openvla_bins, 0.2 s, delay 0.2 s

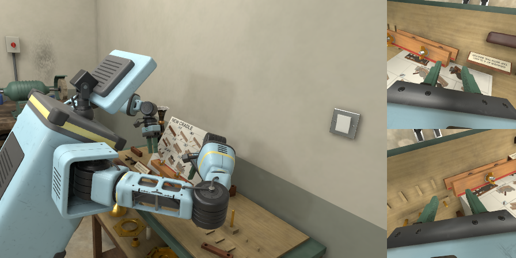R 6 215 1158, -32 78 54, -46 -63 63, 63. L -199 107 1448, 10 99 -6, -57 10 82, 46. Base. Camera 1487, 7 -95 -30

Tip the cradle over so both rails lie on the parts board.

128 133 131 128 129 128 17 128 134 128 128 128 128 1 128 128 128
